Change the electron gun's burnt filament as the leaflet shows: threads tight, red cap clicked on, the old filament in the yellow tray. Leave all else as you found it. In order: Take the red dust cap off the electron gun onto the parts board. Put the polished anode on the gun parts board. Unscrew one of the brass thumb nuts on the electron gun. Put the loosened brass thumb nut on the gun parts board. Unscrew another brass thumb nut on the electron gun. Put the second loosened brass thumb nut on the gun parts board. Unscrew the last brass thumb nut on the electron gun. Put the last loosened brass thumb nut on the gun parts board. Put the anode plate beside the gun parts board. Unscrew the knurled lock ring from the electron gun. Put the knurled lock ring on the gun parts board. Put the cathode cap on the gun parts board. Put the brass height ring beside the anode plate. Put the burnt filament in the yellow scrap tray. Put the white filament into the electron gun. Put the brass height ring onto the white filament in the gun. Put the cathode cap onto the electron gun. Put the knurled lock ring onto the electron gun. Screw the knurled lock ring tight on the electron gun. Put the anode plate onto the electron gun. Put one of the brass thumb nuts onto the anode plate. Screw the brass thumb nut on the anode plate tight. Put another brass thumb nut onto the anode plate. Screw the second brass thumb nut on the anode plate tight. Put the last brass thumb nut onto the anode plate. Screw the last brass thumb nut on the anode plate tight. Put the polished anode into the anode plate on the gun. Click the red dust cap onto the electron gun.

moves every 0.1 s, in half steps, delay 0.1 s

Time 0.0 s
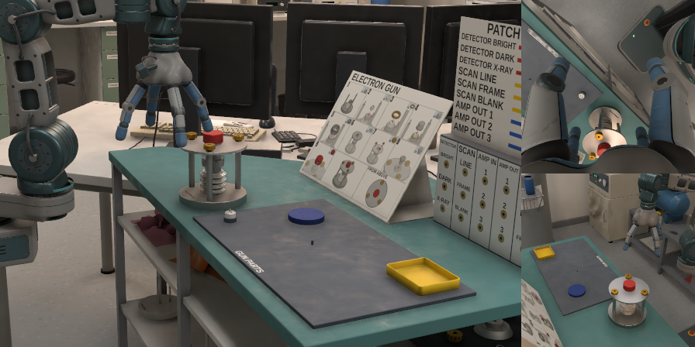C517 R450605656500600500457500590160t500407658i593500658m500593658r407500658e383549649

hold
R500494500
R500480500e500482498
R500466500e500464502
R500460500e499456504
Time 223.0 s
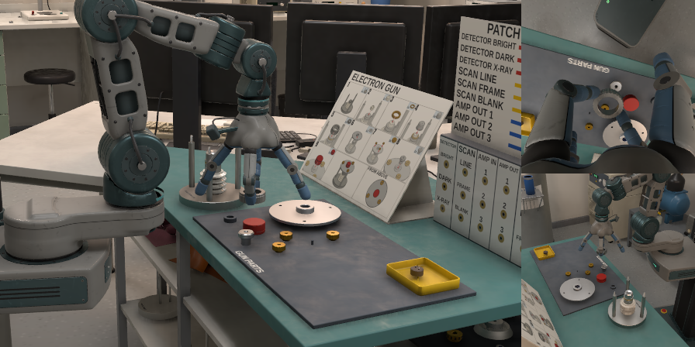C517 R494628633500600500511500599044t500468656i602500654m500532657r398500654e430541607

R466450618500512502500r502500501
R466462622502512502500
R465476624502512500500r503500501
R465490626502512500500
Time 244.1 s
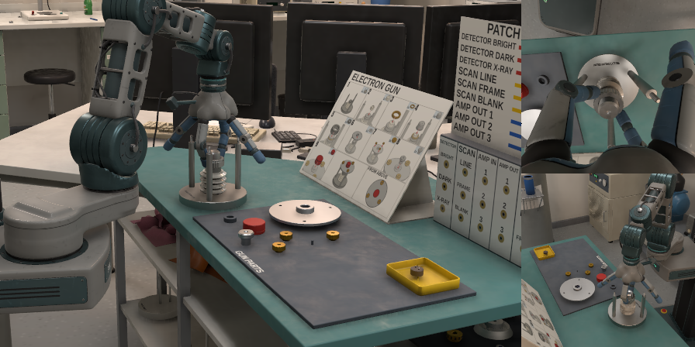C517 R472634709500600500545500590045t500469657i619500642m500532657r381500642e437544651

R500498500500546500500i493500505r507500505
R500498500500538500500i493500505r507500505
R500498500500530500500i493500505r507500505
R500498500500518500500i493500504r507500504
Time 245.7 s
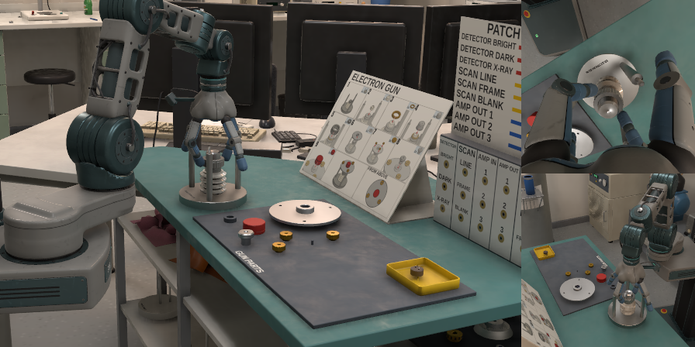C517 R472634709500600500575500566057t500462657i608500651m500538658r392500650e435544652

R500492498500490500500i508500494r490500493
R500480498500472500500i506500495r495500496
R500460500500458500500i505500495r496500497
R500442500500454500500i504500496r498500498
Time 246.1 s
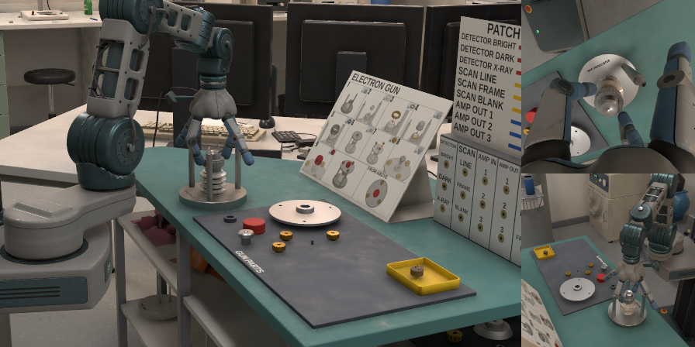C517 R472632709500600500569500573059t500461657i620500642m500539658r378500640e435544651

R500434500500454500500
R500434500500456500500
R500450500500466500500r499500499
R500476498500482502500
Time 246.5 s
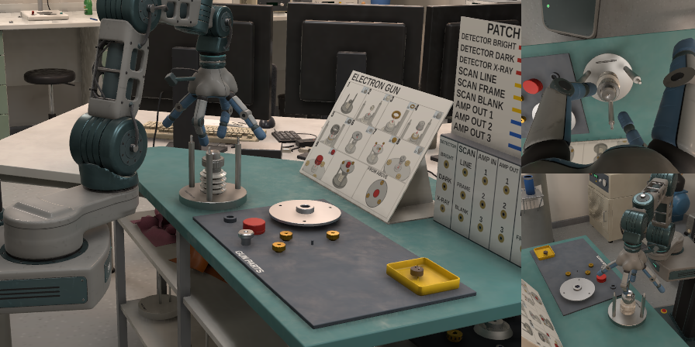C517 R472619709500600500541500591059t500461657i623500638m500539657r377500639e435543648

R500494500
hold
hold
Rt500499500
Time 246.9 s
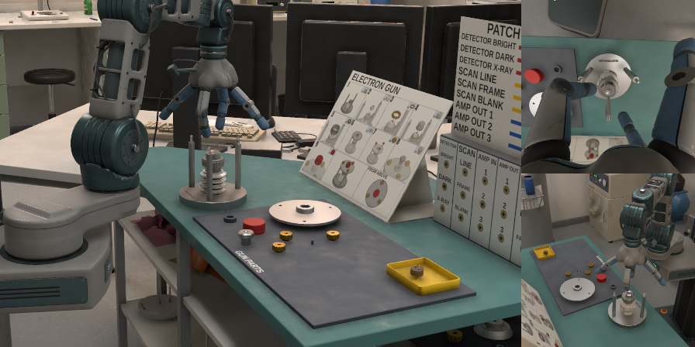C517 R472616709500600500533500594059t500461657i624500638m500539657r376500638e435543647

Rt500492503i496500504m500508503r504500504
Rt500474505i487500511m500525505r513500511
Rt500458502i476500516m500543502r524500516
Rt500457498i474500516m500546498r526500516
Rt500469495i480500510m500534495r520500510
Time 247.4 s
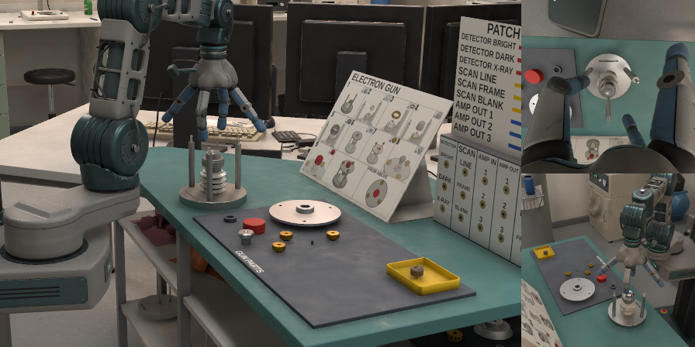C517 R472616709500600500534500594103t500437662i613500647m500560662r386500647e435543647

Ri489500505r511500505
hold
hold
R511500492
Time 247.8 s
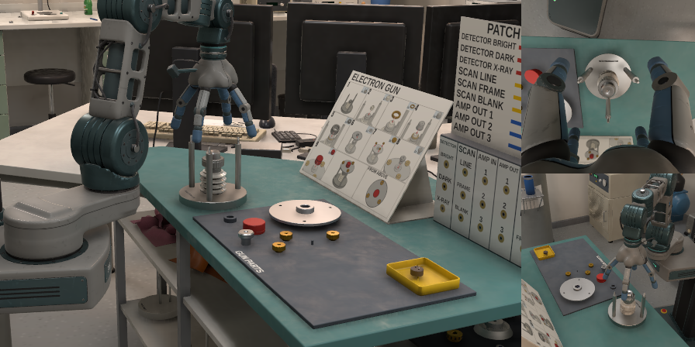C517 R472616709500600500534500594160t500407658i594500657m500592658r406500657e435543647

R525500482
R541500470
R553500462
R569500452
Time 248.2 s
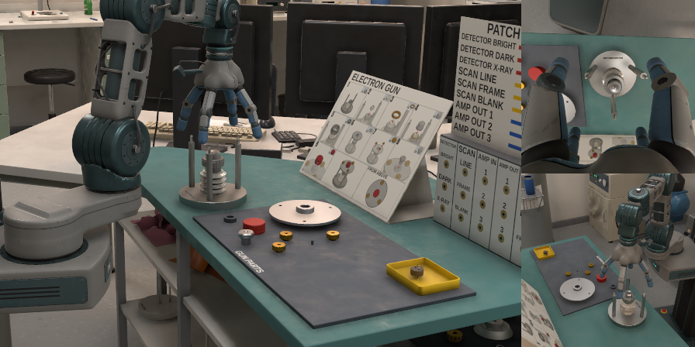C517 R477616705500600500534500594160t500407657i593500657m500593657r406500657e437543646

R582500443
R590500436
R592500434
R592508434
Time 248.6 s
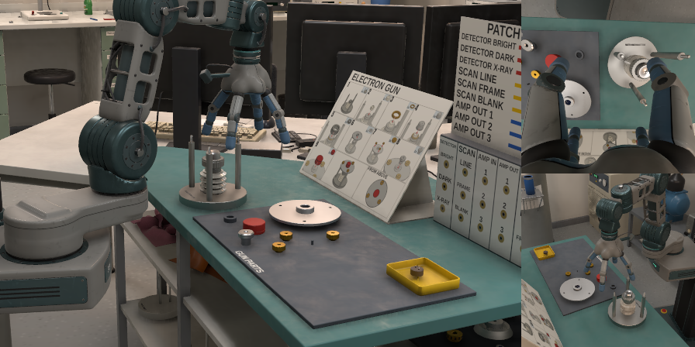C517 R493616694499600500534500594160t500407657i593500657m500593657r406500657e445543641

R592520436
R582544445
R569566452
R555580460
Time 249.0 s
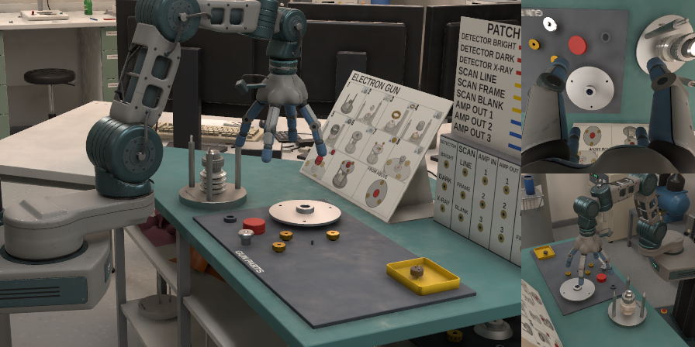C517 R512621681499600500533500594160t500406657i593500657m500593657r406500657e455546638

R544582467
R534572475
R527556482
R516532490
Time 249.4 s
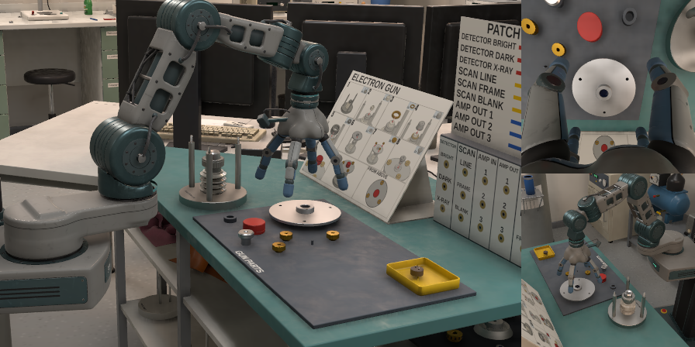C517 R522637674499600500534500594160t500406657i593500657m500593657r406500657e465549638

R505510497
hold
hold
hold
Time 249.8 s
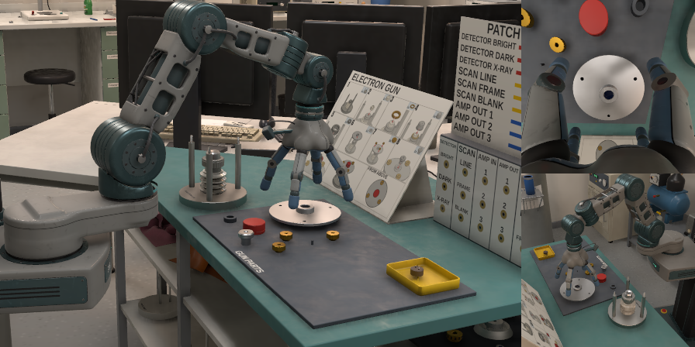C517 R524641673499600500534500594160t500406657i593500657m500593657r406500657e467551638

R500522502
R500544502
R500554500
R500550500
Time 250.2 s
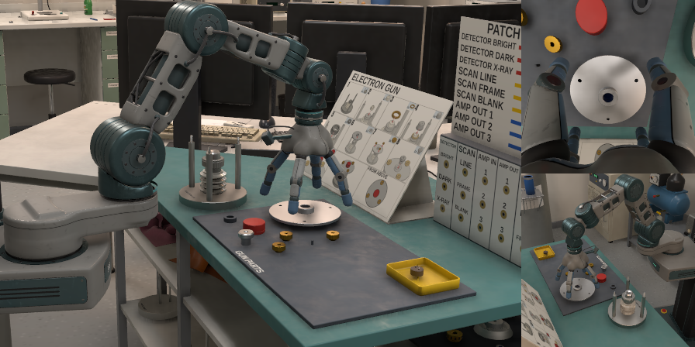C517 R524646673499600500534500594160t500406657i593500657m500593657r406500657e468552639

R498536500500500498500
R500522500
R500510500
hold
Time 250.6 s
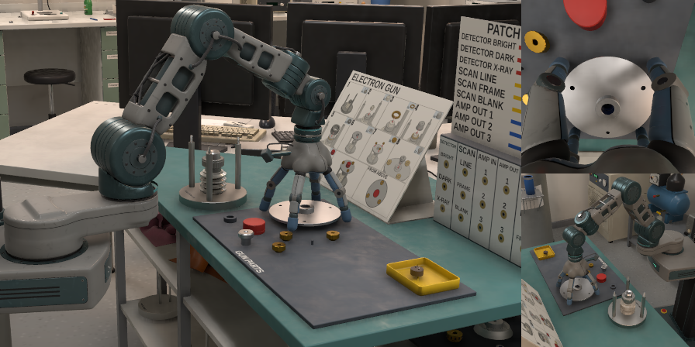C517 R524654673500600500534500594160t500406657i593500657m500593657r406500657e470553640

hold
hold
Rt500512500i488500500m500488500r512500500
hold
Rt500511500i489500500m500489500r511500500
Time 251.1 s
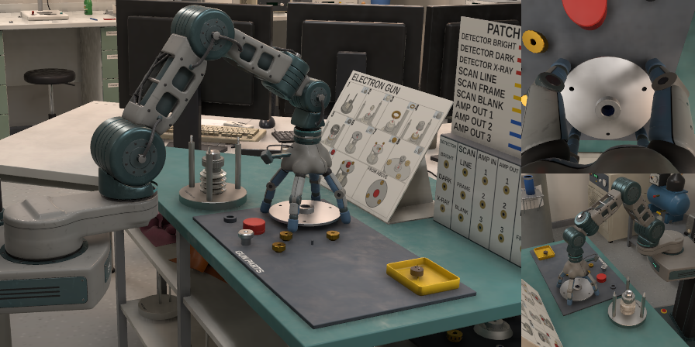C517 R524654673500600500534500594157t500412658i588500658m500588658r412500658e470554640

Rt500505503i490500504m500489504r510500504
Rt500518506i469500507m500468507r531500507
Rt500532506i449500505m500448505r552500505
Rt500534505i447500503m500447503r553500503
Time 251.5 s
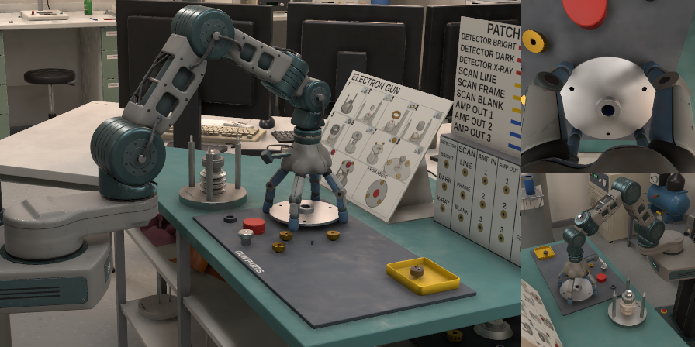C517 R524654673500600500534500594152t500414659i585500659m500586658r414500659e470554640

R500498500t500533504m500447502r553500502
R500490500
R500476500
R500454498
R495434503
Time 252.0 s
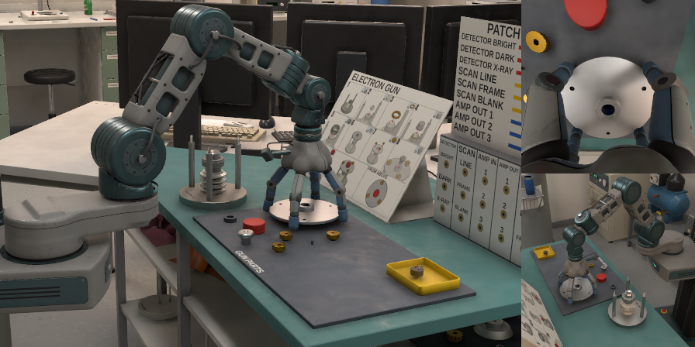C517 R524652673500600500534500594151t500415659i585500659m500585659r415500659e469553640

R486416510
R470404519e455478501
R459396530
R445400540
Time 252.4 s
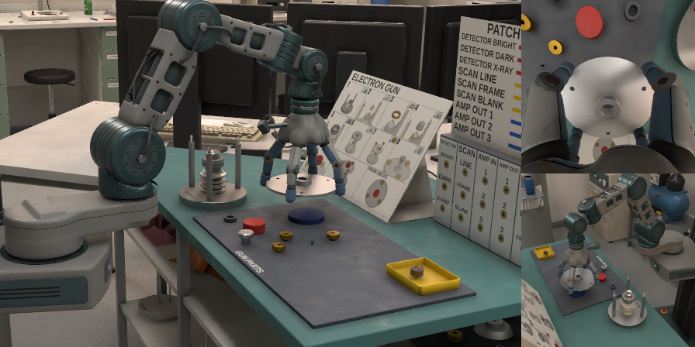C517 R521636675500600500534500594151t500415659i585500659m500585659r415500659e463549638

R433410548
R418434557
R406464566
R399486571
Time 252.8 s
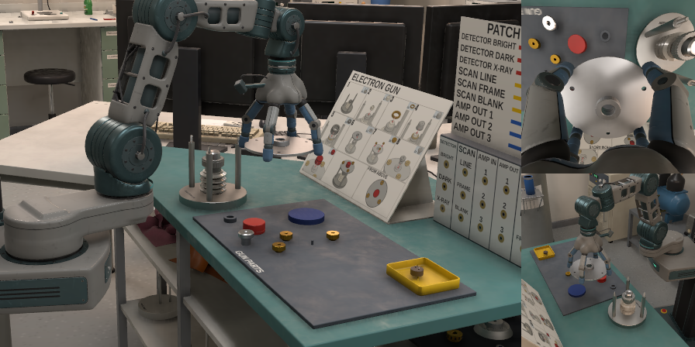C517 R507618684501600500534499594151t500415659i585500659m500585659r415500659e451545639

R399494571
R402498569
R408500564
R422498554
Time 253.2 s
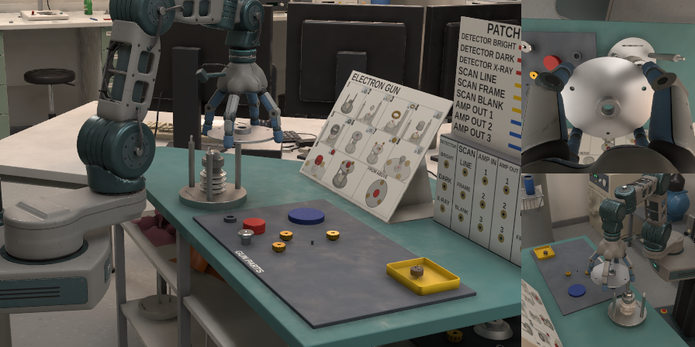C517 R486616699501600500534500594151t500415659i585500659m500585659r415500659e441543644

R436498542
R457498527
R480498513
hold
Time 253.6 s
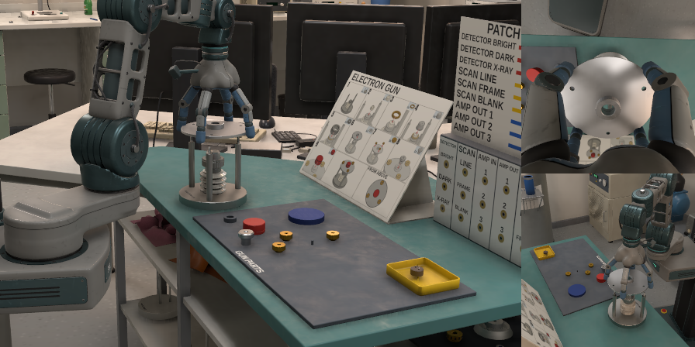C517 R472616708500600500534500594151t500415659i585500659m500585659r415500659e435543647

hold
hold
hold
R500510500
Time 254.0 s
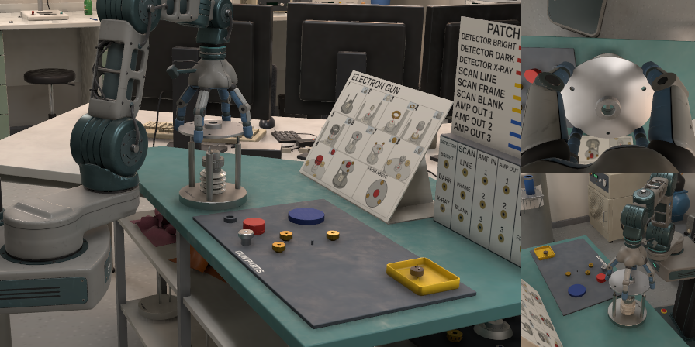C517 R472616709500600500534500594151t500415659i585500659m500585659r415500659e435543647

R500522500500502500500
R500522500
R500516500
R498512500
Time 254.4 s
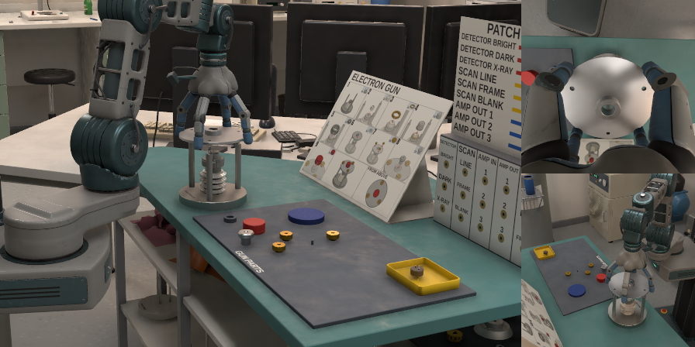C517 R472621709500600500534500594151t500415659i585500659m500585659r415500659e435543648

R500512500
R500512500
R500514498
R500514500
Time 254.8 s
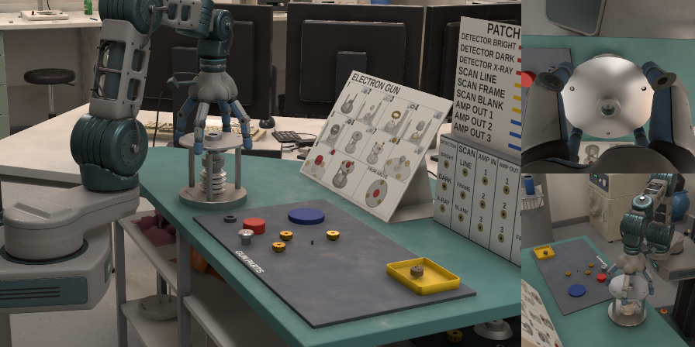C517 R472624709500600500534500594151t500415659i585500659m500585659r415500659e436543648

R500510500
R500506500
hold
hold
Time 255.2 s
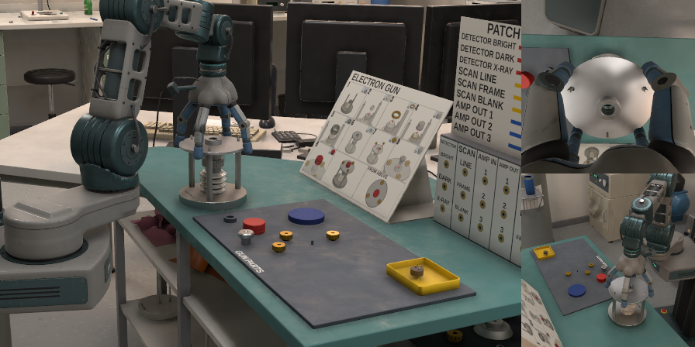C517 R472626709500600500534500594151t500415659i585500659m500585659r415500659e436544649

R500500500t500525504i461499504m500460504r540499504
Rt500508502i487500503m500487503r513500503
Rt500499500i501500500m500501500r499500500
Rt500497500i503500500m500503500r497500500
Rt500497501m500503501r497500501
Rt500498501m500502501
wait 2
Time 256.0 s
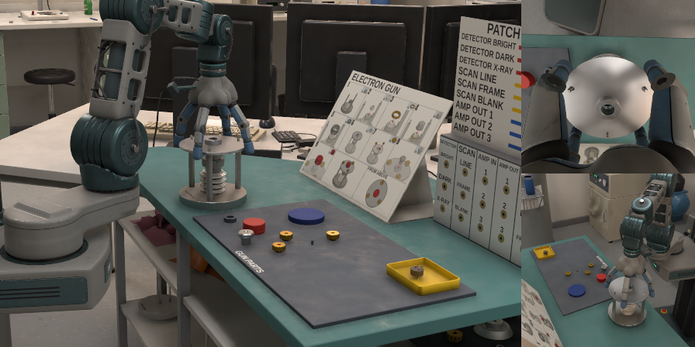C517 R472626709500600500534500594160t500411659i589500659m500590659r410500659e436544649

R500498498
R500486498
R500472500
R500454500t500499499i501500500m500501499r499500499
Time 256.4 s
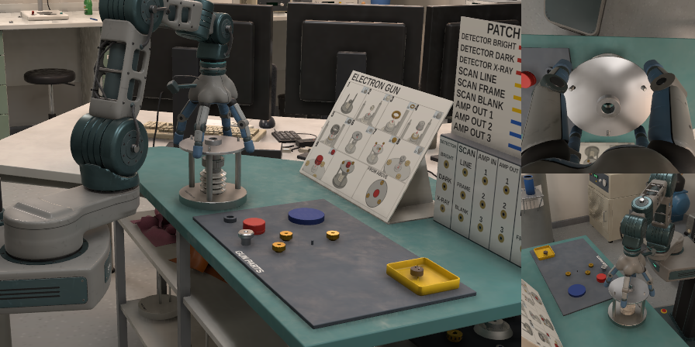C517 R472624709500600500534500594160t500410659i589500659m500590659r410500660e436543649

R500446500t500498499i503500500m500502499r498500499
R500464500t500497499i504500499m500503499r497500499
R500488500t500497499m500503499r497500499
R500500500i502500499r498500499
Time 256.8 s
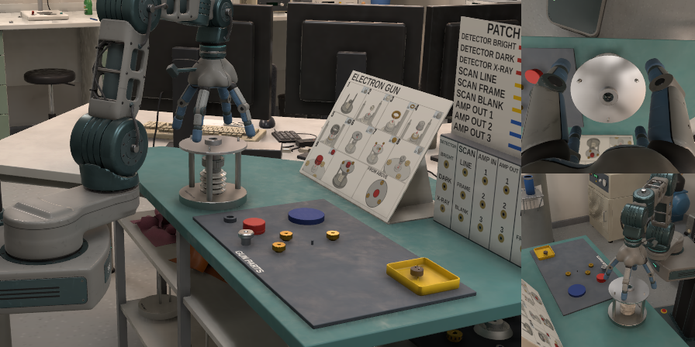C517 R472616709500600500534500594160t500408658i592500659m500592658r408500659e435543647

hold
hold
R510500487500492500500t500512499i489500499m500488499r511500499
R522500475500486500500t500512500
R539500460500484500500t500510499i489500499m500490499r510500499
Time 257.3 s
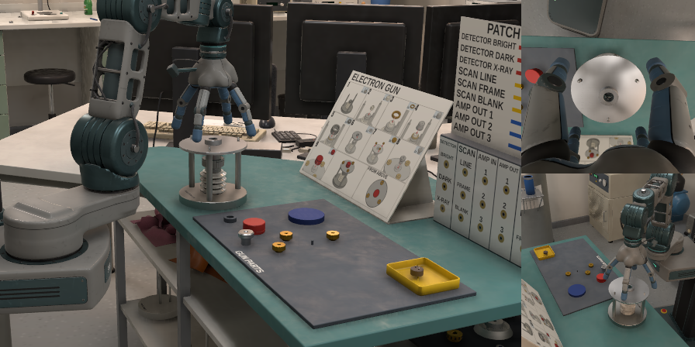C517 R473616708500600500532500595160t500409658i591500658m500591658r409500658e435543647

R551500448500484500500t500511499i490500499m500490499r510500499
R566498432500484500500t500511500i488500500m500488500r512500500
R578498418500484500500t500512500i488500500m500488500r512500500
R588500409500484500500t500513500i487500500m500488500r512500500
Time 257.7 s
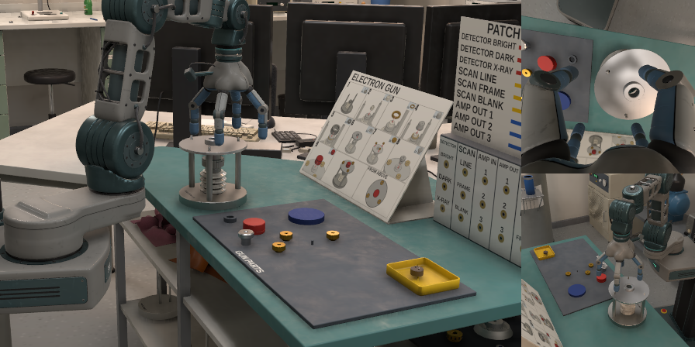C517 R483616698500600500521500598132t500426657i577500657m500576657r423500657e439542641

R590502407500484500500t500512500i488500500m500488500r512500500
R588510407500484500500t500512500i488500500m500488500r512500500
R588522409498484500500t500512500i488500500m500488500r512500500
R585538413498484500500t500512500i488500500m500488500r512500500
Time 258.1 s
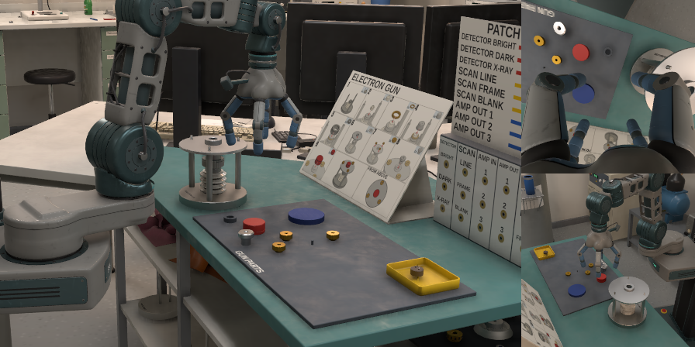C517 R502616678500600501509499600103t500440657i562500657m500562658r437500657e447542632

R581552416500484500500t500512500i488500500m500488500r512500500
R578562418500484498500t500512500i488500500m500488500r512500500
R576564419500484498500t500512500i488500500m500488500r512500500
R571560425500484498500t500512500i488500500m500488500r512500500
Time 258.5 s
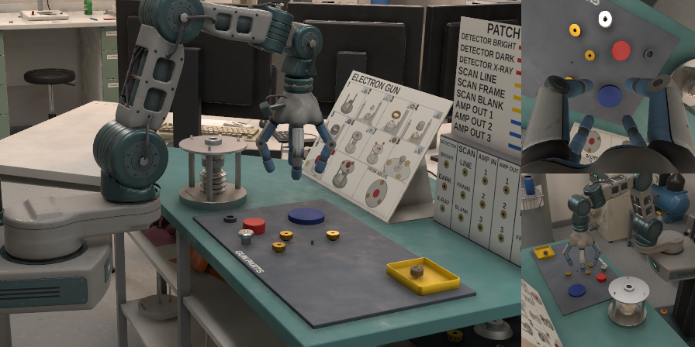C517 R519627660499600500496500600075t500455658i549500658m500549658r451500658e458545626

R566556430500484498500t500512500i488500500m500488500r512500500
R556546440498484498500t500505500i488500500m500488500r512500500
R544536455498486498500t500505500i490500500m500489500r511500500
R524520478500492498500t500503500i495500500m500494500r505500500
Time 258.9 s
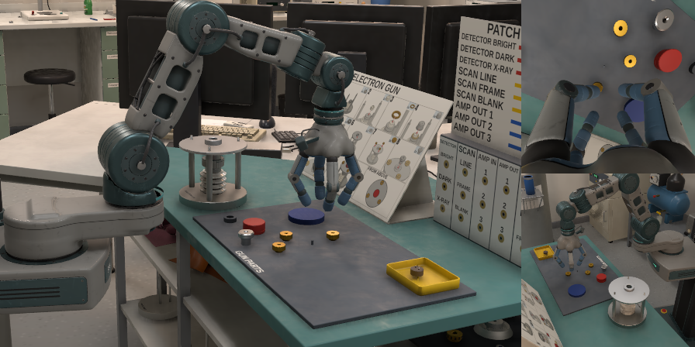C517 R533639645499600500484500599048t500469658i535500658m500535658r464500658e470549621

R507508493t500502499m500498499
Rt500507498i491500497m500491497r509500497
Rt500501500i499500500m500499500r501500500
Rt500505498i492500497m500492497r508500497
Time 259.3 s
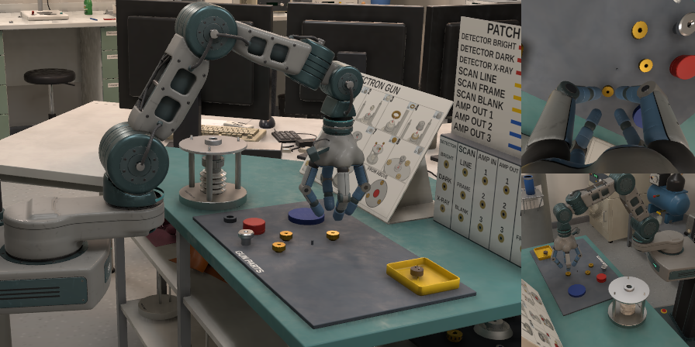C517 R536641642500600500481500598037t500472657i529500657m500528657r471500657e473550620

R500510500t500498501i502500501m500503501r498500501
R500532498i502500501
R500548498m500504502
R500554498
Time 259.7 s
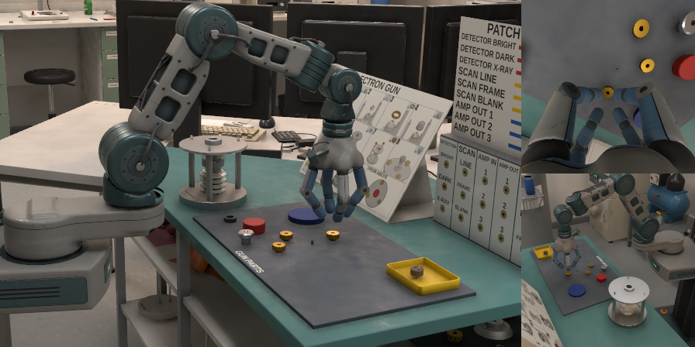C517 R536644642500600500481500598033t500473657i526500657m500526656r474500657e474551621

R500544500
R500530500
R500516500
hold
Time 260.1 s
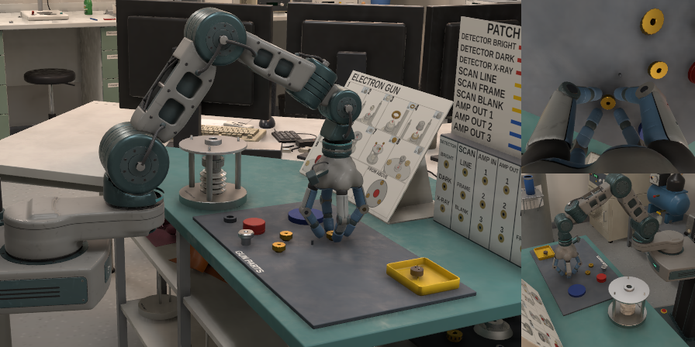C517 R537653642500600500481500598036t500473657i527500657m500528658r473500657e477553622

hold
hold
Rt500511500i489500500m500488500r511500500
R500500500500498500500t500502499i497500499m500496499r503500499
Rt500506497i490500496m500490496r510500496
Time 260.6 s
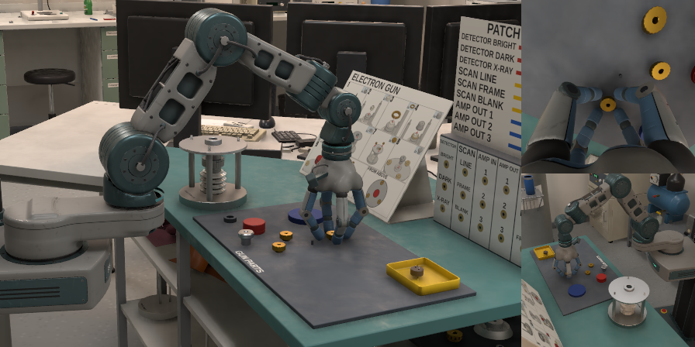C517 R536654642500600500481500598033t500474657i526500657m500526658r474500657e477553622

Rt500505500i495500500m500494500r505500500
Rt500502501i497500501m500497501r502500501
Rt500498501i499500500m500499500r501500500
Rt500502497i492500495m500491494r508500495
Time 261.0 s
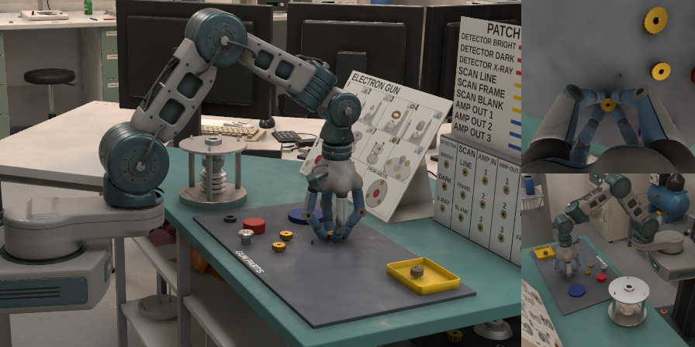C517 R536654642500600500480500598022t500479658i521500657m500520658r479500657e477553622

Rt500507494i486500491m500485490r515500491
Rt500509495i485500492
R500498500t500507497i486500493m500487493
hold
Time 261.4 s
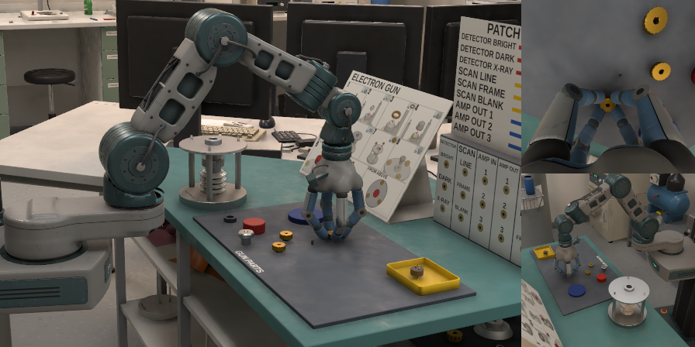C517 R536654642500600500480500598020t500479655i519500656m500519655r480500656e477553622

hold
hold
R500492500
R500482500
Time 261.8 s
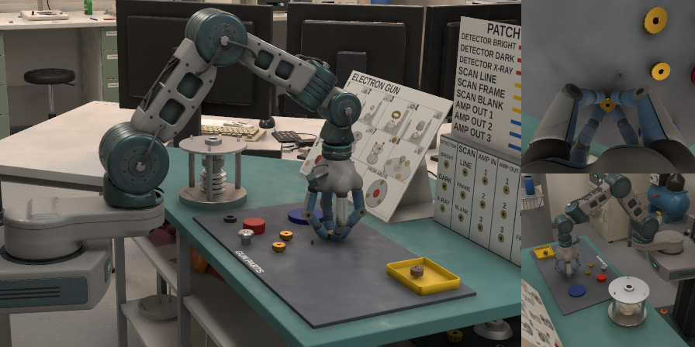C517 R536654642500600500480500598020t500479655i519500656m500519655r480500656e477553622

R500466500
R498450502500496500500
R482438513500474500500
R463432528500448500500e454474507
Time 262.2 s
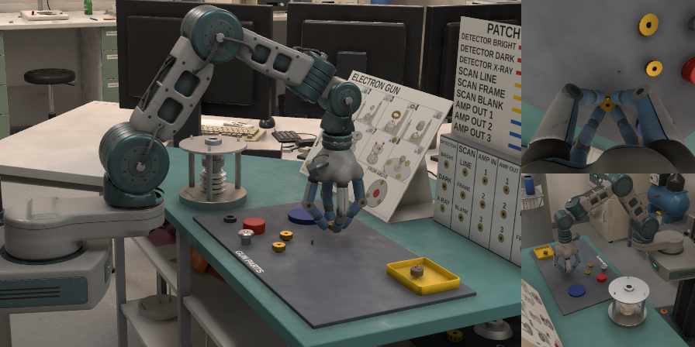C517 R536647643500600500479500598020t500479655i519500656m500519655r480500656e475551621

R440436547500436502500e443472511
R421442562498434502500
R412448567498434500500
R412448569500432500500
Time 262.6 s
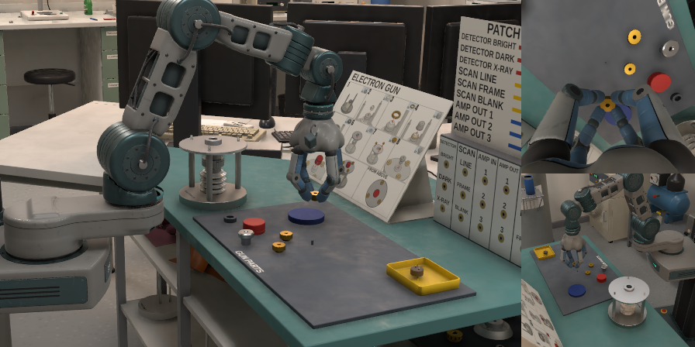C517 R525634651500600500441500581020t500479655i519500656m500519655r480500656e463546622

R412448569500432502500
R412448569500434502500
R409452570500434502500
R409456572500434502500
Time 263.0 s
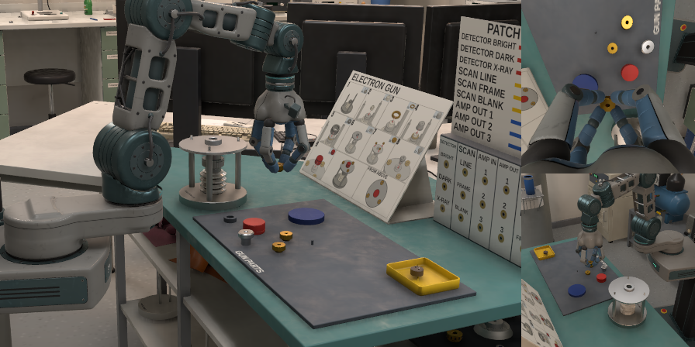C517 R506623666501600500410501543020t500479655i519500656m500519655r480500656e450542622

R409466574500434502500
R407478574500434502500
R412490569500434502500
R419496562500434502500
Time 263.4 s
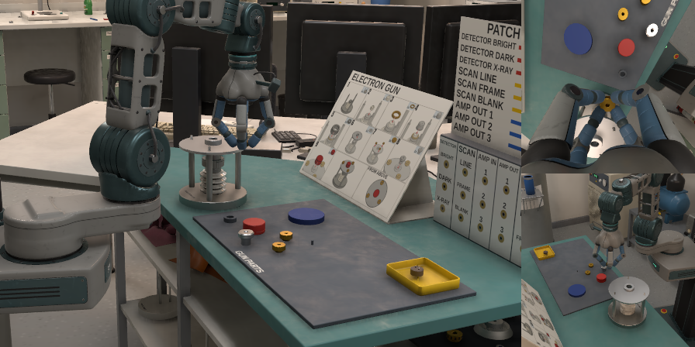C517 R487616681500600500400500496020t500479655i519500656m500519655r480500656e443541624

R433500552502434500500
R449500540502438500500
R472500522500460502500
R491500507
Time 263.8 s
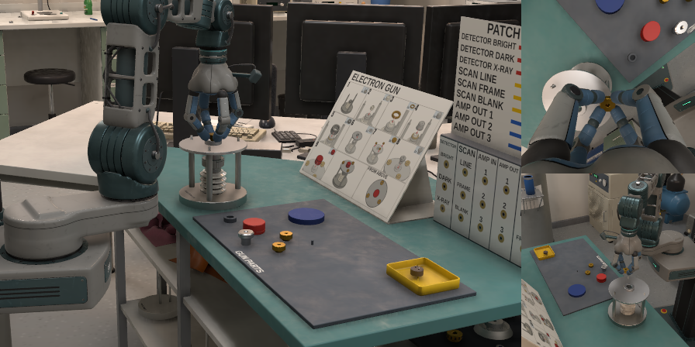C517 R472615692501600500413501450020t500479655i519500656m500519655r480500656e440541628

hold
hold
R502512500
R502524500
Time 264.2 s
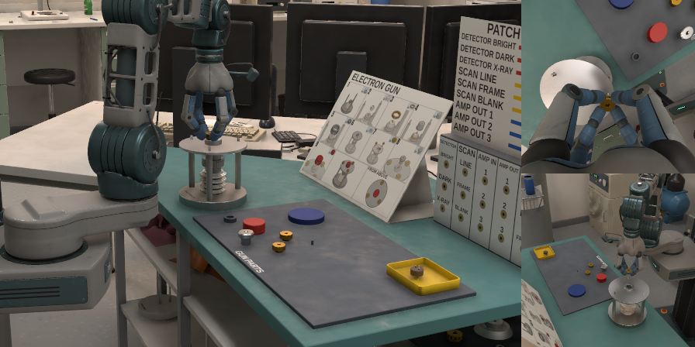C517 R471616693500600500417500445020t500479655i519500656m500519655r480500656e440541628

R500522500
R498514500i486500493m500488495
R498510500
R500510498
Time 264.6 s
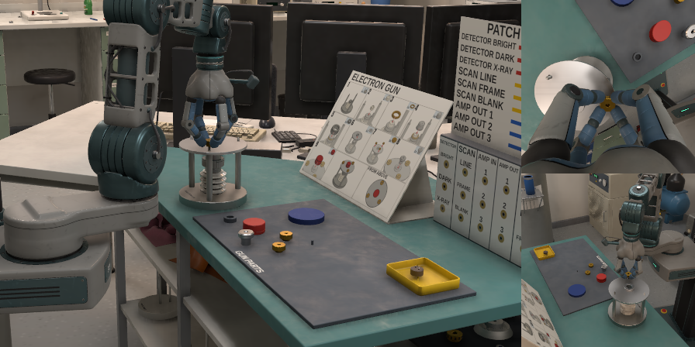C517 R471620693500600500417499445020t500479655i519500656m500519656r480500656e441541629

R502508500
hold
hold
R502500500502522498500
